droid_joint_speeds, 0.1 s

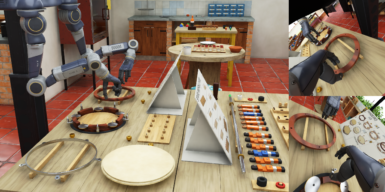R joints -40 1 20 106 21 -76 -35, 383 -17 87, 0 -1 -100, 57 82 -1, 58, tips 15 10 124, 24 83 126, 7 83 125, -10 40 66, -21 39 59. L joints 61 27 -43 79 53 -115 -111, 371 305 72, 0 0 -100, 22 98 0, 34, tips 15 -23 124, 24 -72 125, 6 -72 125, -10 -41 66, -21 -39 60. Torso joints 710. Base. Camera 866 -1592 654, -18 93 -33, 98 19 -1

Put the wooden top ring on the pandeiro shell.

[-0.22, 0.12, -0.29, -0.13, 0.17, -0.18, -0.46, 0.40, 0.000, 0.000, 0.000, 0.000, 0.000, 0.000, 0.000, 0.000, 0.000, 0.000, 0.000, 0.000, 0.000, 0.000, 0.000, 0.06, -0.04, 0.00, 0.00, -0.05, -0.01, -0.07, 0.65, 0.000, 0.000, 0.000, 0.000, 0.000, 0.000, 0.000, 0.000, 0.000, 0.000, 0.000, 0.000, 0.000, 0.000, 0.000, 0.001, 0.000, 0.000, 0.00]
